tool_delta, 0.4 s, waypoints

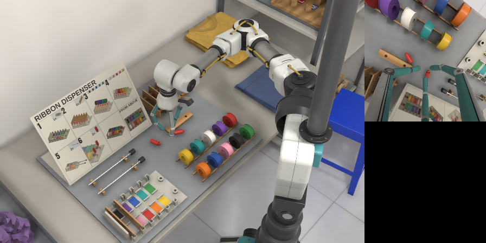R -59 1343 1146, -2 100 0, -69 -1 -72, 30, tips 0 -21 200, 19 10 200, -19 11 200. Base. Camera 1449, 0 75 66, 100 0 0

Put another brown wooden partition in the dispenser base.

R397373501501501501500t500500500i500500500m500500500 B500500500
